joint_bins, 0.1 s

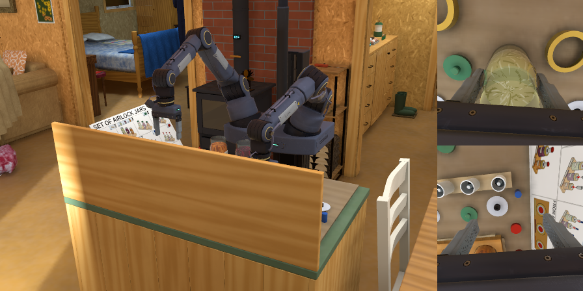R joints -12 42 -13 69 -12 70 6, 578 -213 205, 0 0 -100, 0 -100 0, 94. L joints 7 62 13 53 -34 69 13, 644 225 81, 0 0 -100, 0 -100 0, 76. Torso joints 589. Base. Camera 1903 857 783, -79 -50 -35, -52 85 -3

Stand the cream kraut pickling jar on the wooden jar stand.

128 128 128 128 128 128 128 219 128 128 128 128 128 128 128 91 128 128 128 128
